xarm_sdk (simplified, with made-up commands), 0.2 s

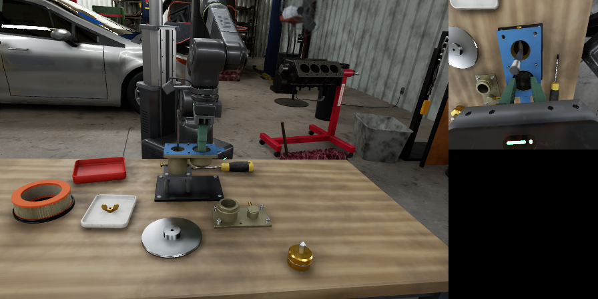R 358 -289 136, 0 0 -100, -73 68 0, 30. Base. Camera 863 -846 439, -56 73 -39, 77 63 7
arm.set_servo_cartesian([358.3, -289.3, 136.0, -179.9, -0.3, -133.1])
arm.set_gripper_position(228)
base.move(0.0, 0.0, 0.0)

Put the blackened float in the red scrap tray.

arm.set_servo_cartesian([358.5, -289.2, 136.1, -179.8, -0.3, -133.1])
arm.set_gripper_position(0)
base.move(0.1, 0.1, 0.0)
